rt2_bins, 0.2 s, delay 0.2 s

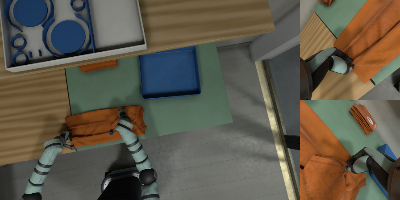R 669 -163 50, -18 -1 -98, 98 6 -18, 0, tips 13 35 105, 19 42 106, 3 40 106. L 591 166 36, -40 0 -92, -92 0 40, 0, tips 15 -40 102, 19 -46 105, 6 -45 104. Base. Camera 606 -307 1244, 11 -2 -99, -18 -98 0

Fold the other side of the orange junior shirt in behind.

0 132 128 124 128 136 126 255 128 128 128 128 128 128 128 128 128 133 128 126 129 133 128 255 128 128 128 128 128 128 128 128 128 128 128 128
